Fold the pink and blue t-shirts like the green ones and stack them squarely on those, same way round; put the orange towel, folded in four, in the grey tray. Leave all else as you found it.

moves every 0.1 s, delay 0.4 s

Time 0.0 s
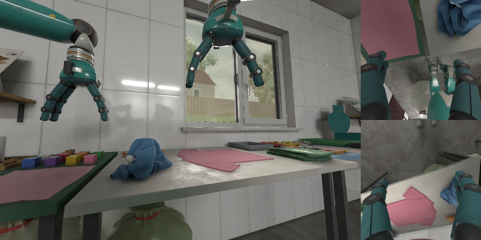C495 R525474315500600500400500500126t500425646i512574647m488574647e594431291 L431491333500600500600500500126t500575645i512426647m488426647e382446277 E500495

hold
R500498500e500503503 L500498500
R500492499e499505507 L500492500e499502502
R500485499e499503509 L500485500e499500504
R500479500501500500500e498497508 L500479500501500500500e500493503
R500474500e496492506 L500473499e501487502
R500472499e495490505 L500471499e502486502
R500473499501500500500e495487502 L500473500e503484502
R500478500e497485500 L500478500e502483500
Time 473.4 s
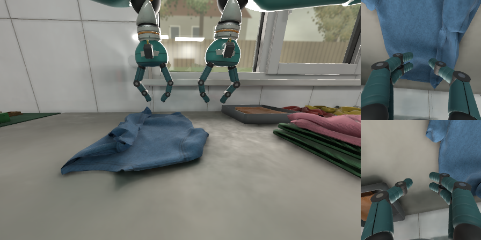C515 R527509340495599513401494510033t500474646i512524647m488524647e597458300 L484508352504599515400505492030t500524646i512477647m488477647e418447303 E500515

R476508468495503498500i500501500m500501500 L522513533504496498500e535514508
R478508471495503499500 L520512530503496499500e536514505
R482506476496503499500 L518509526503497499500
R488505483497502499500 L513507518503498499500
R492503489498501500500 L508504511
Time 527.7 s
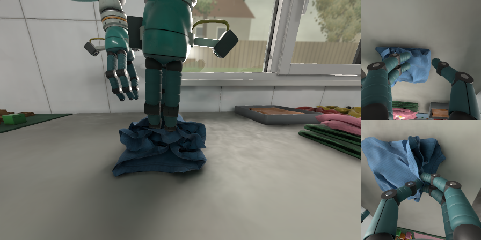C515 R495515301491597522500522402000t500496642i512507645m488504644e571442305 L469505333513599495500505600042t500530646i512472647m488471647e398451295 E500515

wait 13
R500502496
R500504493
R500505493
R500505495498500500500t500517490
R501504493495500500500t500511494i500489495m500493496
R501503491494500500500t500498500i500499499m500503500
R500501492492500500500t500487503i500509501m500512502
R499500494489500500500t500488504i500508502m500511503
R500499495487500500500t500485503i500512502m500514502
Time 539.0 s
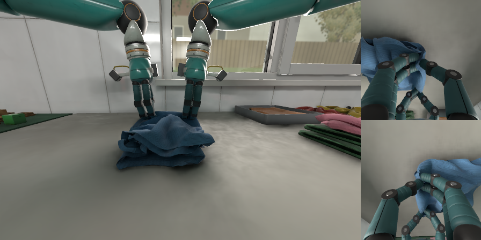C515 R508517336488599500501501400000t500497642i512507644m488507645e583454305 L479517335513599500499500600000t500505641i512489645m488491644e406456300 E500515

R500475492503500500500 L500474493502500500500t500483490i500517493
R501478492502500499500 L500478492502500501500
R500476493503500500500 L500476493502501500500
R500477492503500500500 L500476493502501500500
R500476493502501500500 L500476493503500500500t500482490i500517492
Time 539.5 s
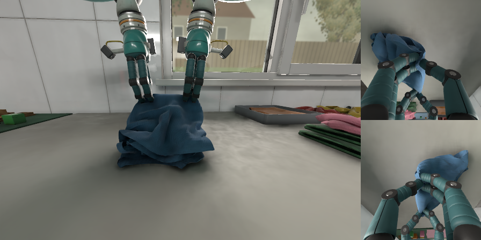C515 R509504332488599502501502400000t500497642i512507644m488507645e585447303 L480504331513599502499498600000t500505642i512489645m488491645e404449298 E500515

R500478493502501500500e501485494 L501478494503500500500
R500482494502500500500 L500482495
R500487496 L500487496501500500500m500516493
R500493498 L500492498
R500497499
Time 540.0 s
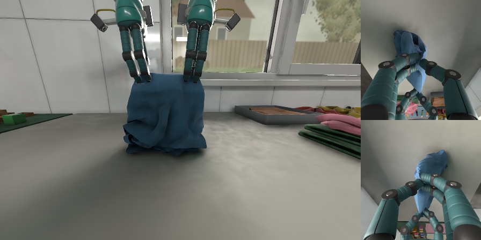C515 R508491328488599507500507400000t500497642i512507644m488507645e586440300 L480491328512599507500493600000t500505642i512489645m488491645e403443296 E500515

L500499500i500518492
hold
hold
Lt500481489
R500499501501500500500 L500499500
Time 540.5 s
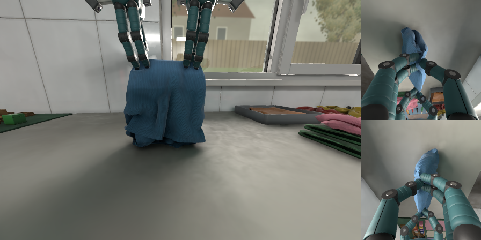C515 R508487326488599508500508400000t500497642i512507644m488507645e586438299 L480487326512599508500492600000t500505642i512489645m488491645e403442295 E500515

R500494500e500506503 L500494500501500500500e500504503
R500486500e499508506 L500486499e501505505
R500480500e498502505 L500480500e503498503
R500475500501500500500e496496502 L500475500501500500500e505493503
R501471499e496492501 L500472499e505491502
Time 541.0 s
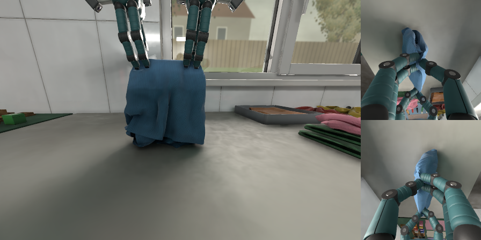C515 R508486326488599509500509400000t500497642i512507644m488507645e586439300 L480486326512599509500491600000t500505643i512490646m488491645e403443295 E500515

R500471499e496487499 L500472499e505486499
R500478499e496487498 L500478500e504486498
R499482500e497488497 L500481500e503487498
R500483500501501500500e498486496 L500483500501500500500e502486496
R500482499e498485495 L500482499e502485495
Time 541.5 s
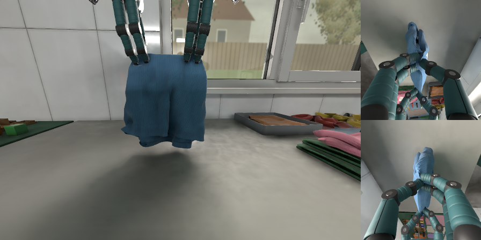C515 R509484325488599510500510401000t500497642i512507644m488507645e584449299 L479484324513599510500490599000t500505643i512490646m488491645e405451295 E500515

R500480499e497484494 L500480499e504484495
R500480500e497485493 L500480500e504484494
R500481500e497485492 L500481500e504483492
R500482500e496485490 L500482499e504483491
R500483500e495486489 L500482500e506485490
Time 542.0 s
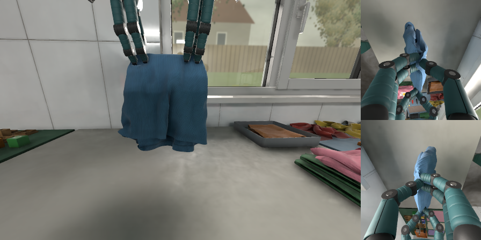C515 R509485323488599511500511401000t500497642i512507644m488507645e582452295 L480485323513599511500489599000t500505643i512490646m488491645e407454291 E500515

R499486500e494488487 L499486501e507488489
R499493502499500500500e493492486 L500494501499500500500e508491487
R500502503498500500500e494502491 L500502502498500500500e507501493
R500506502e497507498 L500506502e505506499
R501506501499500500500
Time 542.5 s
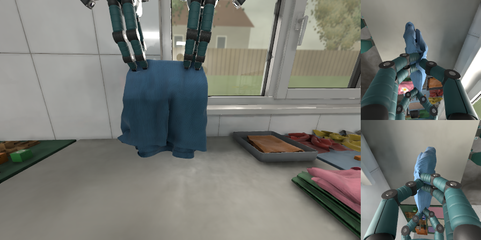C515 R508491321488599511500511401000t500497642i512507644m488507645e580460288 L479491321513599511500489599000t500505643i512490646m488491645e410462285 E500515

R500496500
hold
hold
hold
hold
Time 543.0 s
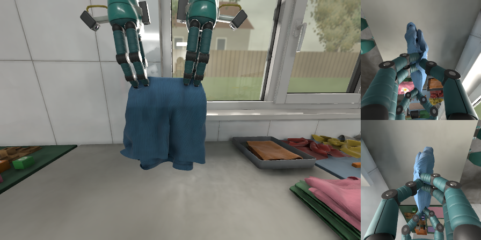C515 R509496322488599508500508400000t500497642i512507644m488507645e578465286 L479496322513599509500491600000t500505643i512490646m488491645e412466283 E500515

hold
hold
hold
hold
hold
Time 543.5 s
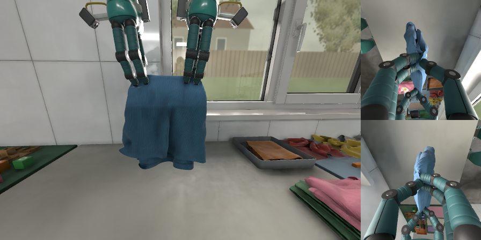C515 R508496322488599509500509400000t500497642i512507644m488507645e578465286 L479496322513599509500491600000t500505643i512490646m488491645e412466283 E500515

hold
hold
hold
L500499500
hold
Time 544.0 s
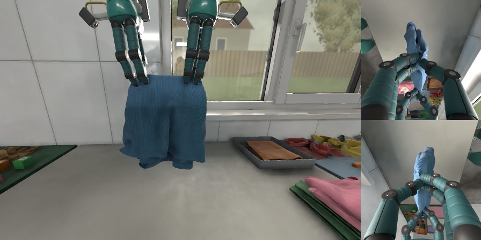C515 R508496322488599509500509400000t500497642i512507644m488507645e578465286 L479496322513599509500491600000t500505643i512490646m488491645e412466283 E500515

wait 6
B499497500
B498494500
B498491500
B497489500
B496485500
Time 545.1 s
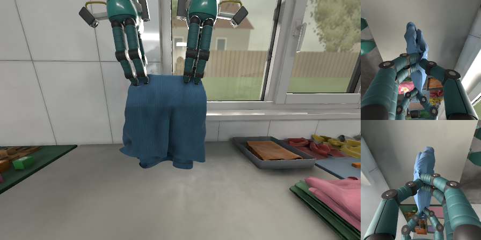C515 R509496322488599509500509400000t500497641i512507644m488507645e578465286 L479496322513599509500491600000t500505643i512490646m488491645e412466283 E500515

B495483500
B494480500
B494477500
B493475500
B493473500
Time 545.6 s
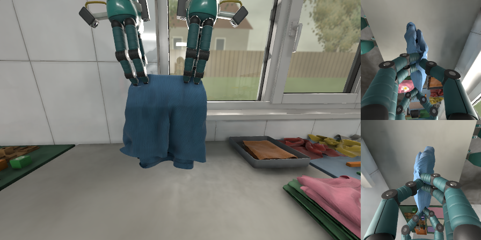C515 R509496322488599509500509400000t500497641i512507644m488507645e578465286 L479496322513599509500491600000t500505643i512490646m488491645e412466283 E500515

B492470500
B491468500
B490467500
B490465500
B490464499
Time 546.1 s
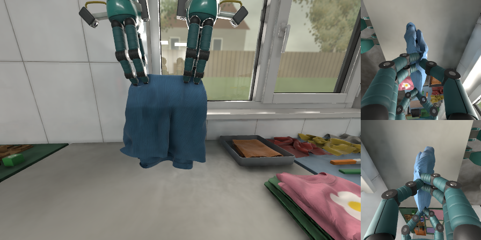C515 R508496322488599509500509400000t500497641i512507644m488507645e580465286 L479495322513599509500491600000t500505643i512490646m488491645e413466282 E500515

B490463499
B490462500
B490461500
B489461500
B489461500
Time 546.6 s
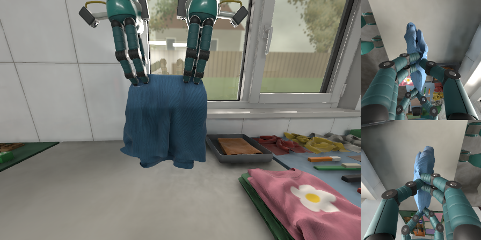C515 R508496322488599509500509400000t500497641i512507644m488507645e580465286 L479495322513599509500491600000t500505643i512490646m488491645e414466282 E500515

B489460500
B489461500
B489461500
B490462500
B490463500
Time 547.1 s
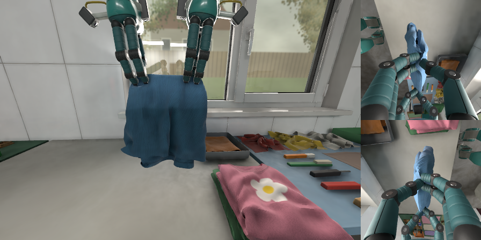C515 R508496322488599509500509400000t500497641i512507644m488507645e580465286 L479495322513599509500491600000t500505643i512490646m488491645e414466282 E500515

B490464500
B490465500
B491467500
B492469500
B492472500
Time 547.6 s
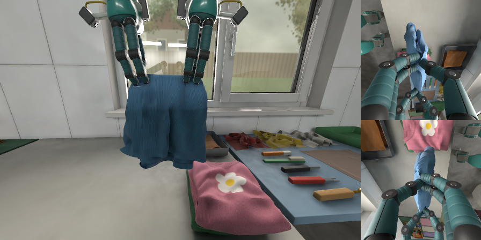C515 R508496322488599509500509400000t500497641i512507644m488507645e578465286 L479495322513599509500491600000t500505643i512490646m488491645e412466283 E500515

B492474500
B493476500
B494478500
B495481499
B496483499
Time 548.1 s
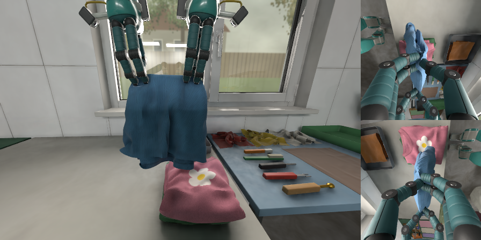C515 R508496322488599509500509400000t500497641i512507644m488507645e579465286 L479495322512599509500491600000t500505643i512490646m488491645e413466282 E500515

B496486500
B497490501
B498493500
B499495500
hold
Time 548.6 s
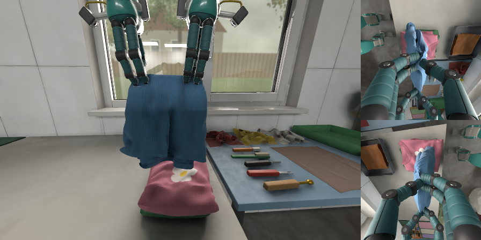C515 R508496322488599509500509400000t500497641i512507644m488507645e578465286 L479495322512599509500491600000t500505643i512490646m488491645e411466283 E500515

hold
hold
hold
hold
hold
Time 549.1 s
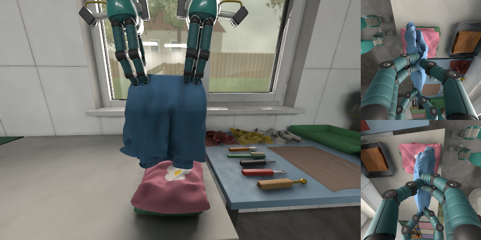C515 R509496322488599509500509400000t500497641i512507644m488507645e578465286 L479495322512599509500491600000t500505643i512490646m488491645e411466283 E500515

hold
hold
hold
hold
hold
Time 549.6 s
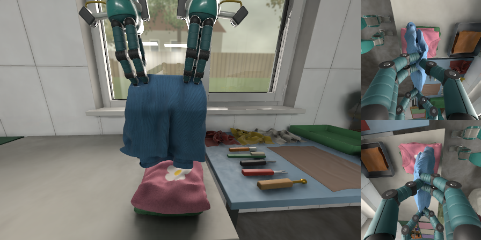C515 R509496322488599509500509400000t500497641i512507644m488507645e578465286 L479495322513599509500491600000t500505643i512490646m488491645e411466283 E500515

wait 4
R500500502 L500500502
R500500505 L501500504e500494499
R501500509501500500500 L501500509501500500500e501491499
R501499513502499500500 L501499513502499500500e503491500
R501500516502499500500 L502500516502499500500
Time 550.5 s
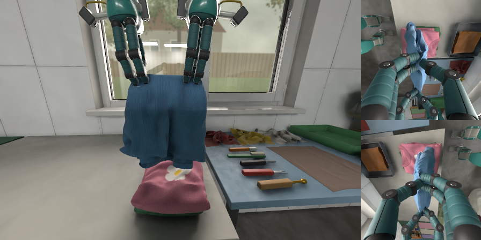C515 R509496322488599509500509400000t500497641i512507644m488507645e578465286 L480496322513599509500491600000t500505643i512490646m488491645e412466283 E500515

R502499519502500500500 L502499518502500500500
R502499520503500500500 L502499519503500500500
R502499520503499500500 L502499519503499500500
R501500519503499500500 L502500518502499500500
R501500519 L501500519502499500500
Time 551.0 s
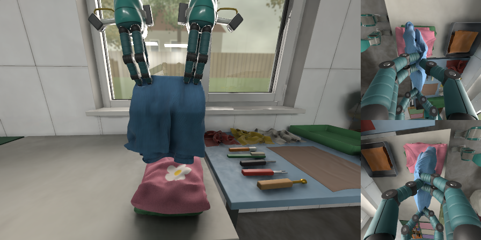C515 R509495331488599511501512401000t500497641i512507644m488507645e576464287 L480495330512599512499488599000t500505643i512490646m488491645e414463283 E500515

R501500519503500500500 L501500519503500500500
R501500520 L501500519503500500500
R501501519503499500500 L501501518503499500500
R500502519503499500500 L501502519503499500500
R500502519503500500500 L500502519503500500500
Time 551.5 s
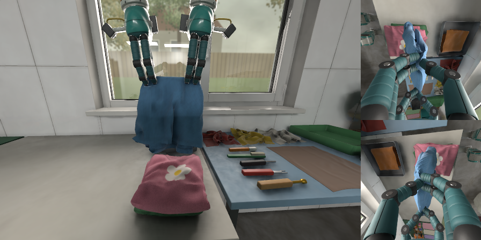C515 R510495341488598516502516401000t500497641i512507644m488507645e572463287 L481495341512598516498484599000t500505643i512490646m488491645e420462285 E500515

R499502520503500500500 L500502519
R500503520503500500500 L499503519503500501500
R499503519 L499503519
R500503519503501500500 L499503519503500500500
R499503518 L500502519503500500500
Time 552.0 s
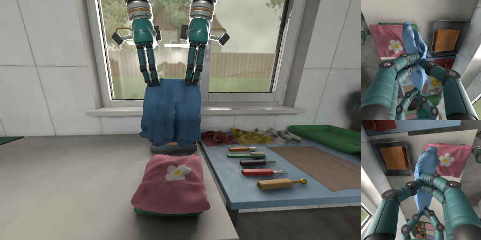C515 R510496351488597520503520402000t500497641i512507644m488507645e566462288 L481496350512597520498480598000t500505643i512490646m488491645e426462287 E500515

R499503517502500500500 L500502517503500500500
R499502515503500501500 L500502514
R500501510 L499502510
R500501506501500500500 L500501506501500500500
R499500503 L500500503
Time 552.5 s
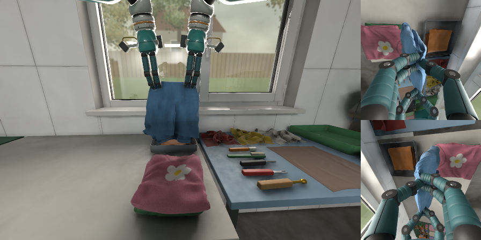C515 R510498362487596524502524403000t500497641i512507644m488507645e557462288 L481498361512596525498475597000t500505643i512490646m488491645e432462288 E500515

hold
hold
hold
hold
hold
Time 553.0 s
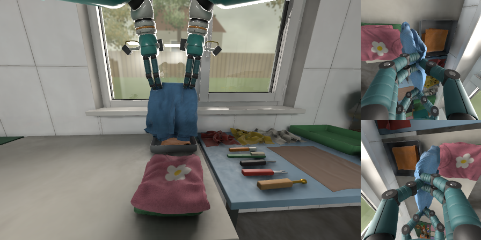C515 R510498364487596525502526403000t500497641i512507644m488507645e554461288 L481498363512596526498474597000t500505643i512490646m488491645e435462288 E500515

hold
hold
hold
hold
hold
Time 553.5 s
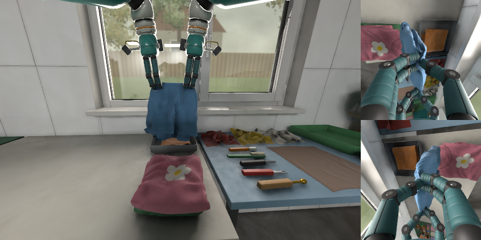C515 R510498364487596525502526403000t500497641i512507644m488507645e555461288 L481498363512596526498474597000t500505643i512490646m488491645e435462288 E500515

hold
hold
hold
hold
hold
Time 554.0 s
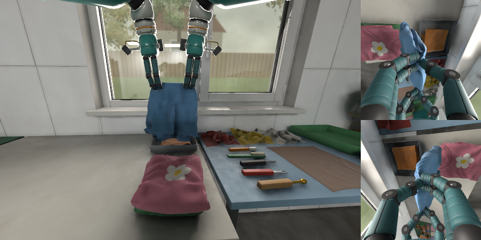C515 R510498364487596525502526403000t500497641i512507644m488507645e555461288 L481498363512596526498474597000t500505643i512490646m488491645e435462288 E500515

hold
hold
hold
R500501500 L500501500
R500503500 L500503501
R500507501 L500507501
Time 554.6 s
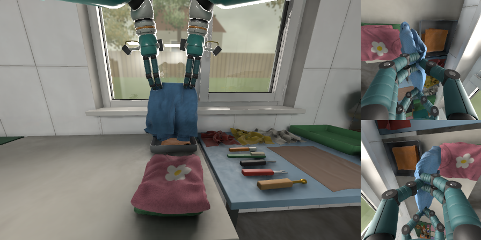C515 R510498364487596525502526403000t500497641i512507644m488507645e555461288 L481498363512596526498474597000t500505643i512490646m488491645e435462288 E500515

R500510501 L500511501
R500513501 L500514501
R500514501 L500514501
R500515501 L500514500
R500515501 L500515500
R500515500 L500515501
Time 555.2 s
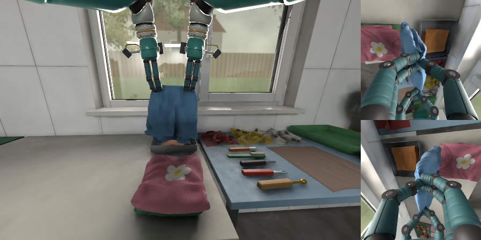C515 R510502364487596525502526403000t500497641i512507644m488507645e555464288 L481502364512596526498474597000t500505643i512490646m488491645e434465288 E500515

R500515500501500500500 L500515500501500500500e495505500
R500515500 L500516499
R500516498501500500500 L500515499501500500500
R500515496 L500515497502500500500
R501513494502500500500e517507500 L500513494502500500500
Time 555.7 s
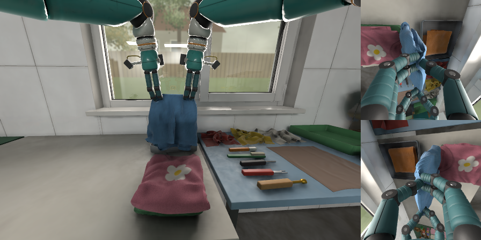C515 R510511365487596526502526404000t500497641i512507644m488507645e557469288 L481511364512596526498474597000t500505643i512490646m488491645e433469288 E500515

R500509491504500501500 L500510490503500500500
R500508487504500501500 L500508487504500500500
R501507485504500500500 L501506486504500500500
R501506485504500500500 L500506485504500500500
R501506486504500500500 L500506486504500500500
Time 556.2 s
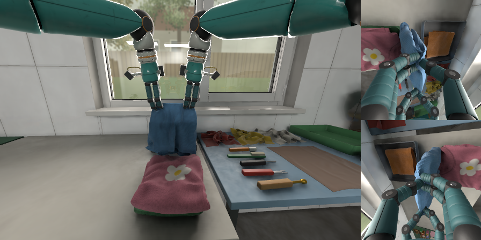C515 R510518362487595530502530405000t500497641i512507644m488507645e565474289 L481518362511595530498470595000t500505643i512490646m488491645e427473288 E500515

R501506486504500500500 L500507486504500500500
R500506485503500501500 L501507486503500500500
R501507486503500501500 L500507486503500500500
R501507486503500500500 L501507486503500500500
R500507486503500500500 L500506486504500500500
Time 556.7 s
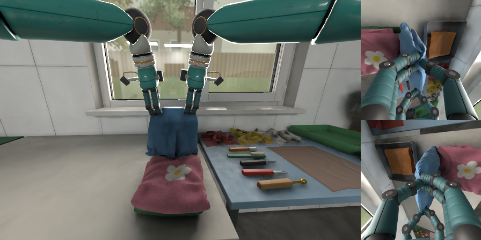C515 R510522355487592537502538407000t500497641i512507644m488507645e575478287 L481521354511592537498463593000t500505643i512490646m488491645e417477285 E500515

R500506488503500500500 L500506487503500500500
R500505490503500500500 L500505489502500500500
R500503492 L500504493502500500500
R501502495501500500500 L500503496
hold
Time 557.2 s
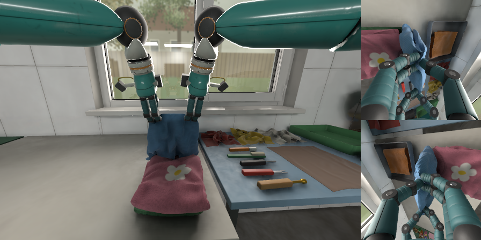C515 R510525348487589543502543410000t500497641i512507644m488507645e582481285 L482525347511589543497457590000t500505643i512490646m488491645e411479283 E500515

R500501500
L500500500
hold
hold
hold
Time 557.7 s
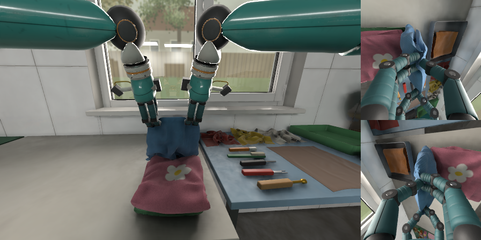C515 R511526345487588545502545411000t500497641i512507644m488507645e584482285 L481526345511589545497455589000t500505643i512490646m488491645e410480282 E500515

hold
R499499500
hold
L500500500501500500500
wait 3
R500500498 L500500498
R501501496501500500500 L500500496
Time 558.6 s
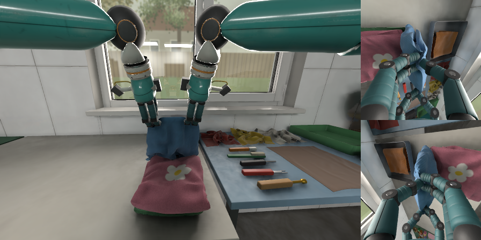C515 R510526345487588545502545411000t500497641i512507644m488507645e584482285 L482526345511588545498454589000t500505643i512490646m488491645e409480282 E500515

R501501493502500500500 L500501493501500500500
R500501490502500500500 L501501490503500500500
R500502487503500500500 L501502487503500500500
R501503486503500500500 L500502486503500500500
R501503486503500500500 L500503486503500500500
R500503486503500500500 L500504486503500500500
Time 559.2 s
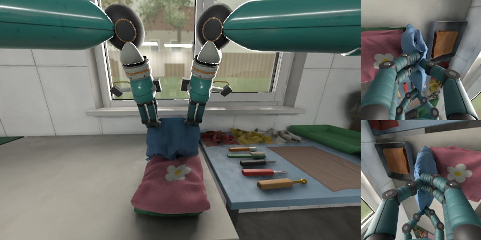C515 R510526343487588546502547412000t500497641i512507644m488507645e585482284 L482527343511588547498453588000t500505643i512490646m488491645e408481281 E500515

R500504486502500500500 L500505486503500500500
R501505486502500500500 L501505486
R501506487502500500500 L501506487502500500500e497500498
R501507487502500500500 L501507487
R500506488502500500500 L500506488502500500500
